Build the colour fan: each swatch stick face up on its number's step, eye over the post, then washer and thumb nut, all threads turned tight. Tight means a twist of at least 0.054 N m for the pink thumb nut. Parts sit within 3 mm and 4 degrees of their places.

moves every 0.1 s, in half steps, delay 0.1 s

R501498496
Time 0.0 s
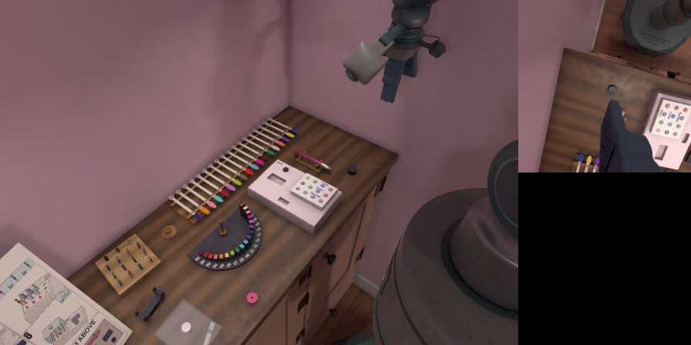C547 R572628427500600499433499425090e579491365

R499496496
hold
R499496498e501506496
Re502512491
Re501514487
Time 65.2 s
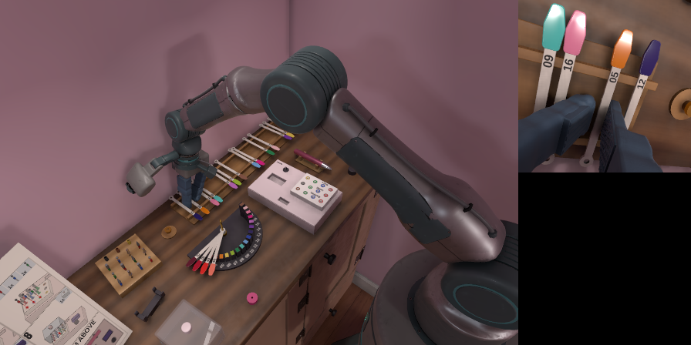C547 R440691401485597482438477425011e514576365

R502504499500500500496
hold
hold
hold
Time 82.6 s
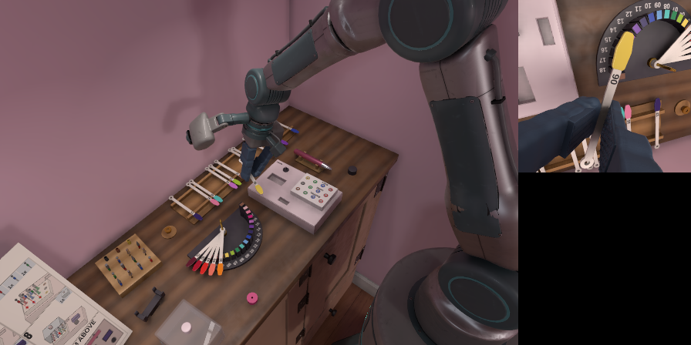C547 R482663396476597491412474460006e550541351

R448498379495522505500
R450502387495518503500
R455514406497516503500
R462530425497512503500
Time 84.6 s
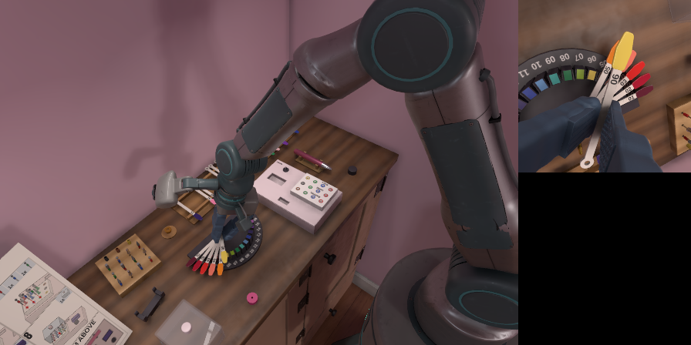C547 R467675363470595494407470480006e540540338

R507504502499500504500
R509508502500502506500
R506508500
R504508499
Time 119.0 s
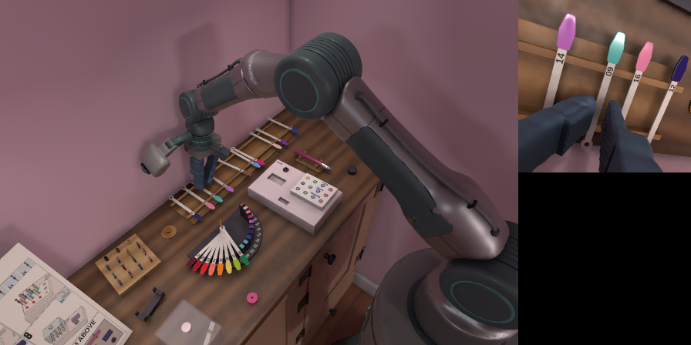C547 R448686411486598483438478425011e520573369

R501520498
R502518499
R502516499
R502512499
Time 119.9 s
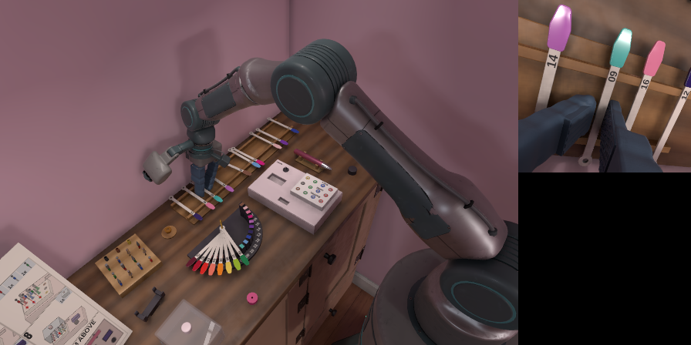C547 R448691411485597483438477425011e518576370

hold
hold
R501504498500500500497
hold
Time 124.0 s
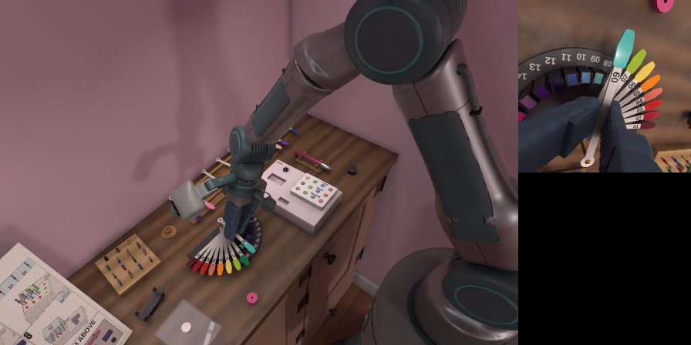C547 R473679365474594476432465436006e539544346

R502504499
hold
hold
hold
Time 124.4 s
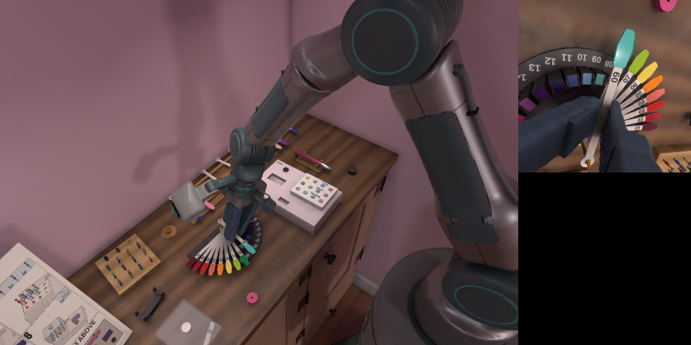C547 R473680365474594476432465436006e538544347

R504502499
R502506499
R502510499498500501500
R502510499
R502508499499500502500
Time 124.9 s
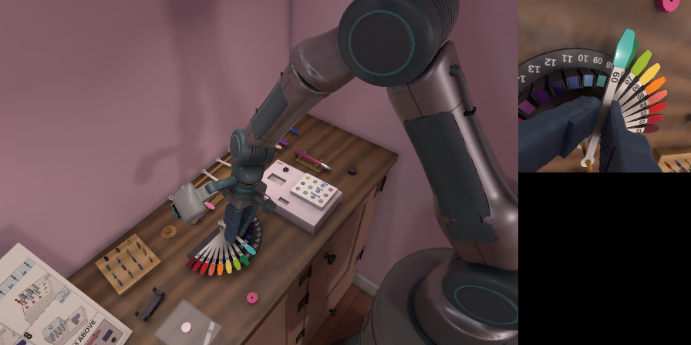C547 R473681365474593475432464436006e538545347

R502508499499500502500
hold
R502500499500500500504
hold
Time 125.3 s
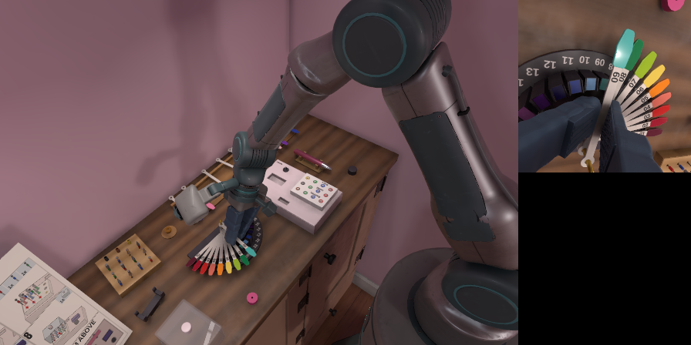C547 R473683365473593474432463436006e537546349

hold
hold
hold
hold
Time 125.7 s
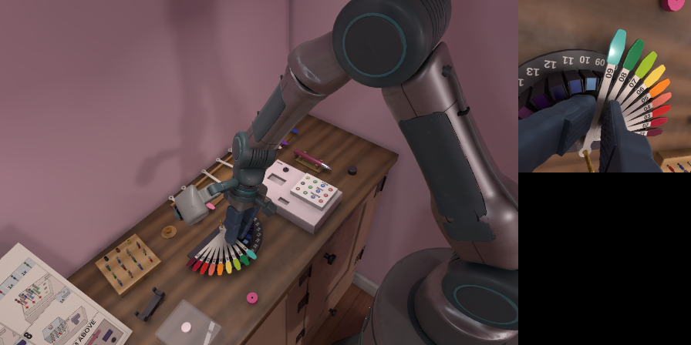C547 R473683365473593474432463436010e537546349

R501484498
R502468499
R502440499
R503420505
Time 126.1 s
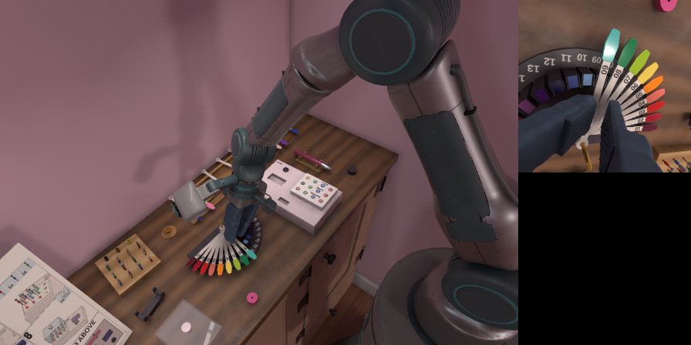C547 R473679365473593475432463436010e538545347

R507416519
R512432538502498499500
R515460564501496498500
R518482584503496495500
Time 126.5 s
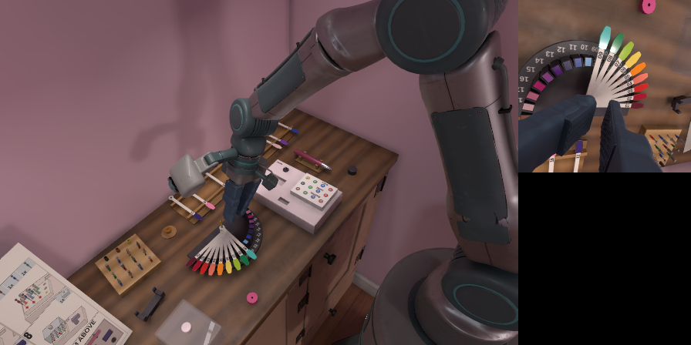C547 R475664371473593475433464435010e547539343

R520496607503496495500
R519496621505494497500
R516498630507494496500
R512498633507496494500
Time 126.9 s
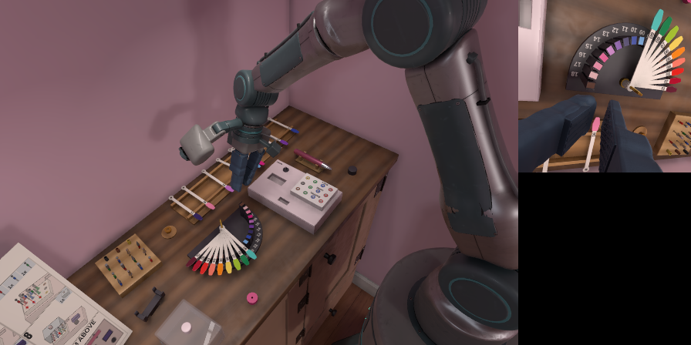C547 R478663394477594476434467432010e546543353

R506502633507496494500
R501506632507494494500
R498518627507494494500
R494534619507496496500
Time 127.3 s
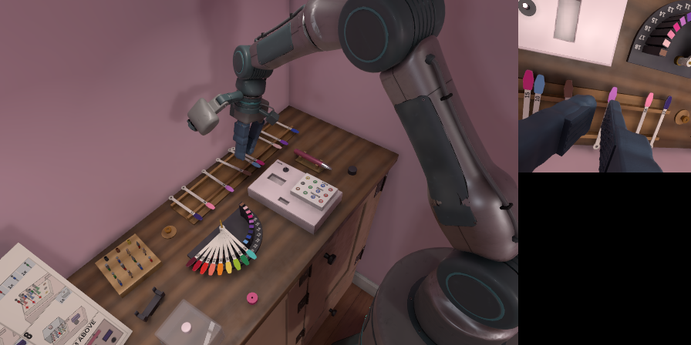C547 R479664422482596479436472429010e542553367

R491554600507498496500
R490566579507498496500
R491566552
R494558531504498501500
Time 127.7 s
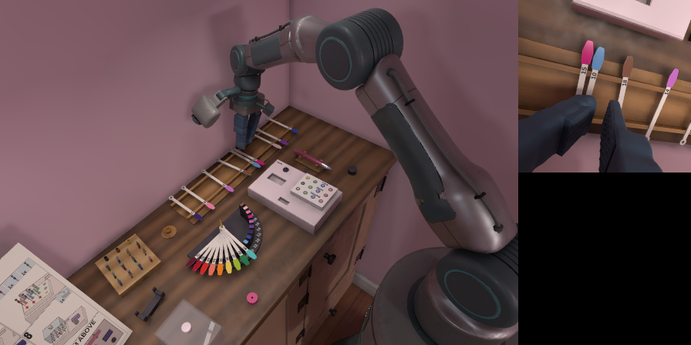C547 R478676442486597482436477426010e537570381

R497540513
R499522502
R499508496
R499502496
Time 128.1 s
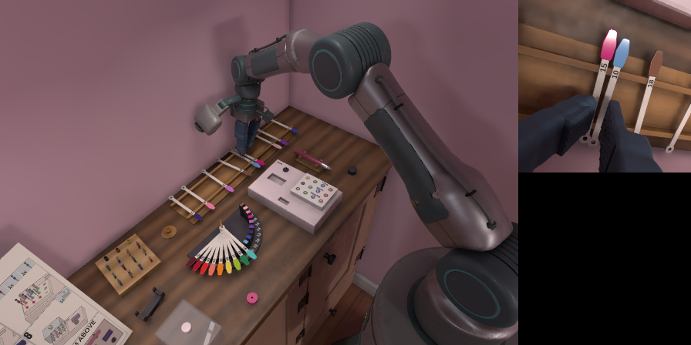C547 R477684445485597483437477426010e535577386

hold
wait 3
R498496494
hold
hold
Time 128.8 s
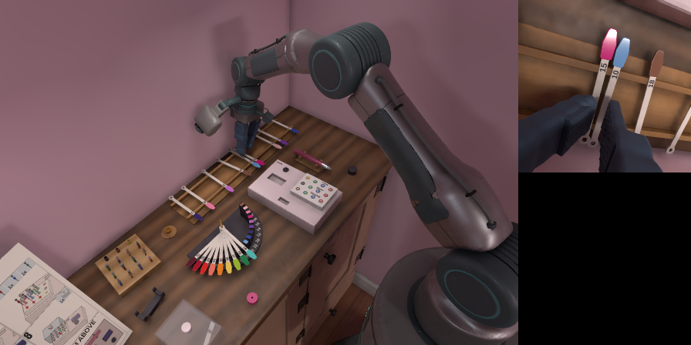C547 R477684445485597483437477426010e535577386

hold
R515508496
R528518495499498498500
R524520496
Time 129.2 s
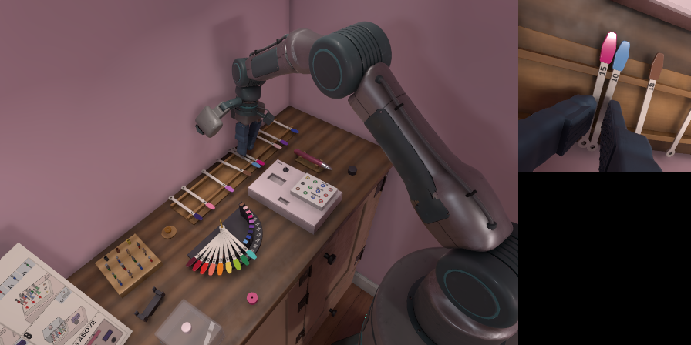C547 R478685444485597483437477426010e535577386

R510516497
R501508498
hold
R508500506
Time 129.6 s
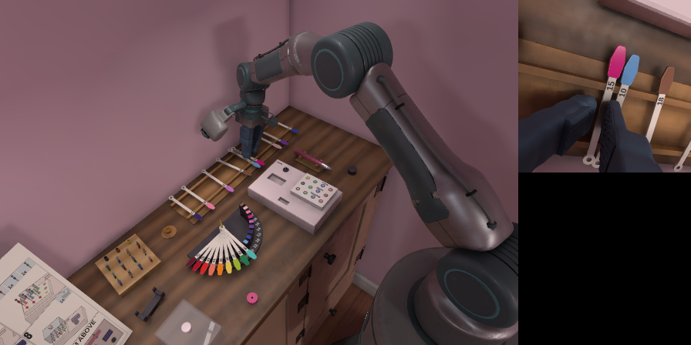C547 R481688444486597482438477425010e536577387

R514500515
R520500522
R520500520
R514498513
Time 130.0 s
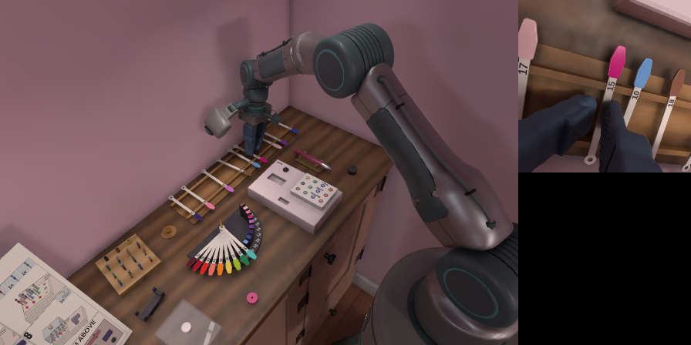C547 R483688448486597482438477425010e537578388

R502496501
R478490485
R456484474
R450488466
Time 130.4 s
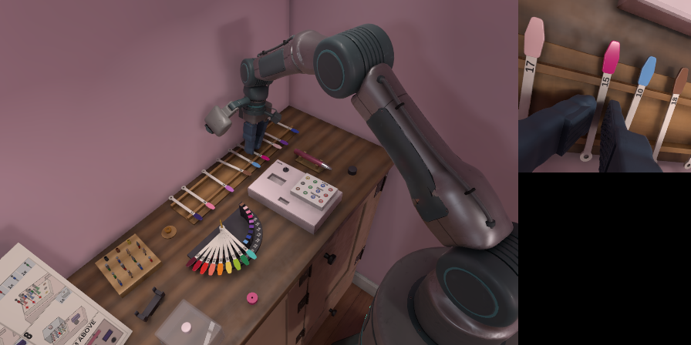C547 R481687448486597482438477425010e537579389

R458498466
R475506477
R491512490501500502500
R501516498
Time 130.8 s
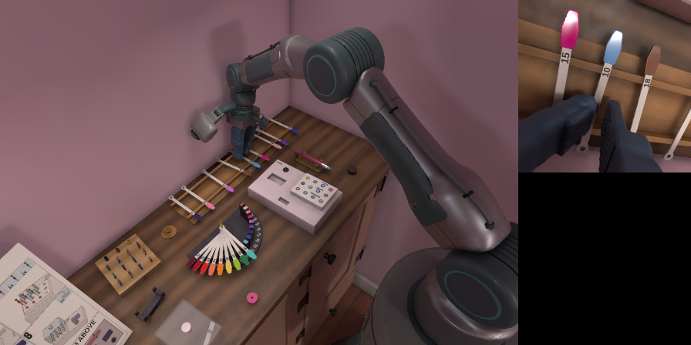C547 R474687443486598483437478425010e533579385

R502518499
R501516498
R501512498
R501510496
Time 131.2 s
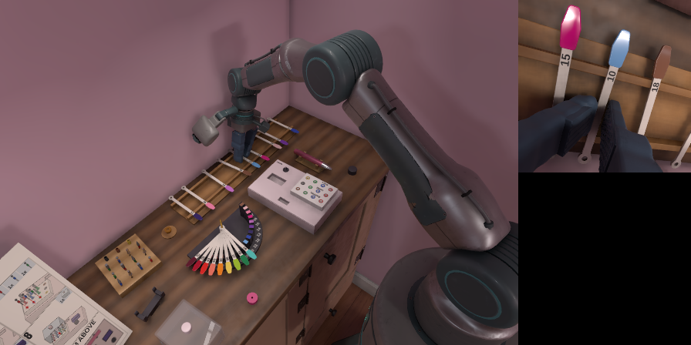C547 R474691443485597483438477425009e532580386

R501510496
hold
hold
R501506496500500500497
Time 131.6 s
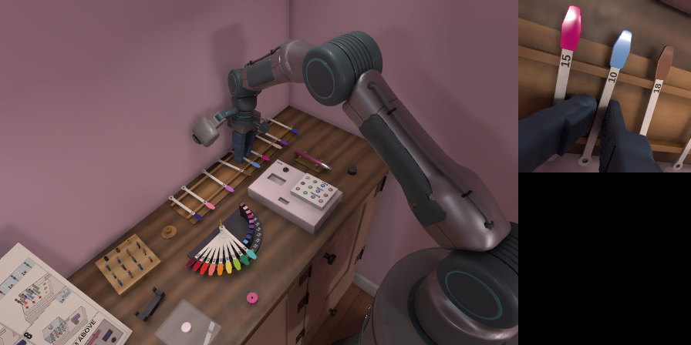C547 R474691443486597483438478425010e532581386

hold
hold
hold
hold
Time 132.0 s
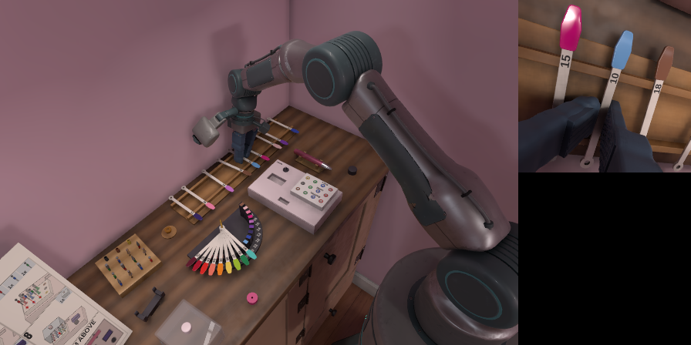C547 R474691443486597483438478425007e532581387

hold
R501490496500500500497
R500470494
R501436487
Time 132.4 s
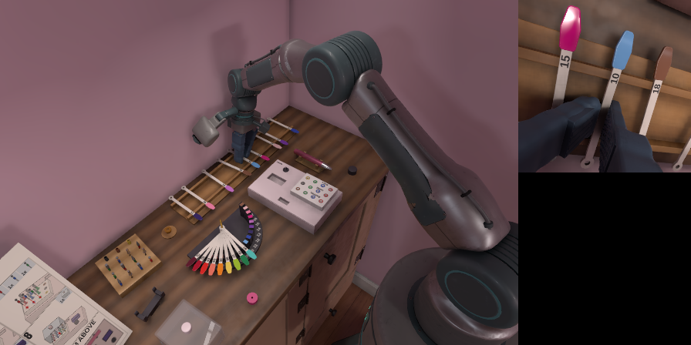C547 R474691443486597482438477425006e532581386

R506408474
R510396452499498502500
R513398430
R514420403496498501500
